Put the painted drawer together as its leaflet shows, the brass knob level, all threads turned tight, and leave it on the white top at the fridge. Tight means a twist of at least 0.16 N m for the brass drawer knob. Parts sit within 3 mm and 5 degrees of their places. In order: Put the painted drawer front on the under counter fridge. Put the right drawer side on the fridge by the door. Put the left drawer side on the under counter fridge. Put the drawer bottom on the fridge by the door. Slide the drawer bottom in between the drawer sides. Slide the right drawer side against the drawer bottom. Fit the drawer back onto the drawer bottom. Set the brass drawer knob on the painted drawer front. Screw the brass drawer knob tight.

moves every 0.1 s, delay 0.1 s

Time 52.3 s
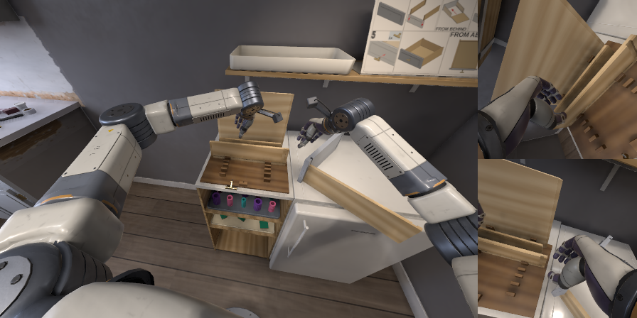C543 R556592381464593509526501597030t515524624i521569625m504569625r488570622l472571610e599572283 L499592396469595508474500403029t515475624i521431626m504431625r487431621l473428609e429552338 E522543

R470507531501493500500e465488522 L462507518501493500500
R478510523501495500500e471495515 L472510513501495500500
R487513514e481501508 L484512507500497501500
R495511507 L493510504
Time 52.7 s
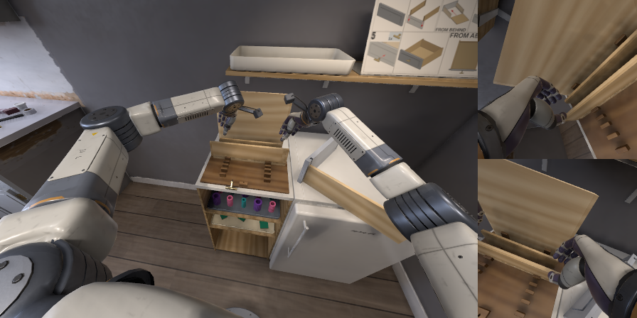C543 R544596393463593505516501599030t515524624i521569625m504569625r488570622l472571610e586569290 L485596403469595505483500401029t515475624i521431626m504431625r487431621l473428609e423553336 E522543

R499508502 L498507501
R500503500
hold
hold
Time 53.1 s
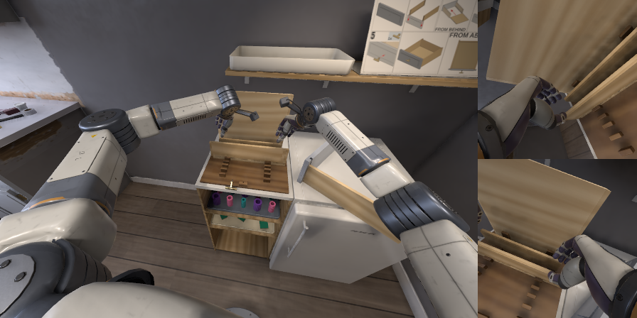C543 R543598394463593506516500599030t515524624i521569625m504569625r488570622l472571610e585570290 L483598404468595505484500401029t515475624i521431626m504431625r487431621l473428609e422554336 E522543

hold
R501512500 L500513500
R501524499 L500525499
R500531499 L500531499
